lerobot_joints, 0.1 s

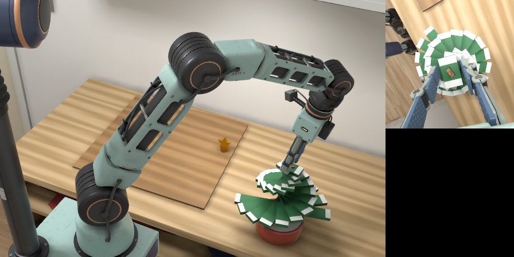R joints 52 29 7 84 6 74 -126, 407 -339 269, 4 20 -98, 98 -20 0, 43. Torso joints 410. Base. Camera -583 -447 1105, 73 29 -61, 39 -92 4
{"j1.pos": 52.2, "j2.pos": 28.6, "j3.pos": 7.2, "j4.pos": 84.0, "j5.pos": 6.4, "j6.pos": 74.3, "j7.pos": -126.3, "grip.pos": 31, "t1.pos": 410.3, "forward.pos": 0.0, "left.pos": 0.0, "turn_left.pos": 0.0}

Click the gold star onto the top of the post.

{"j1.pos": 49.9, "j2.pos": 27.5, "j3.pos": 7.7, "j4.pos": 83.3, "j5.pos": 5.8, "j6.pos": 75.1, "j7.pos": -124.2, "grip.pos": 31, "t1.pos": 410.3, "forward.pos": 0.1, "left.pos": 0.0, "turn_left.pos": 0.0}
